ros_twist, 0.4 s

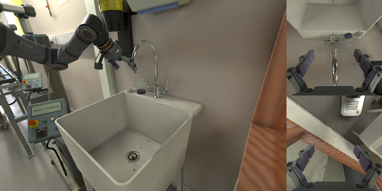R 308 -303 1219, 0 0 -100, 0 100 0, 106. L 470 472 1094, 32 55 -77, -86 51 1, 106. Camera 631 -144 1227, -13 91 -40, 99 12 -6

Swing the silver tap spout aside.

right_twist: {linear: {x: 0.000, y: 0.000, z: 0.000}, angular: {x: 0.00, y: 0.00, z: 0.00}}
right_gripper: {position: 0.106}
left_twist: {linear: {x: 0.036, y: 0.055, z: -0.002}, angular: {x: 0.16, y: -0.09, z: 0.20}}
left_gripper: {position: 0.067}
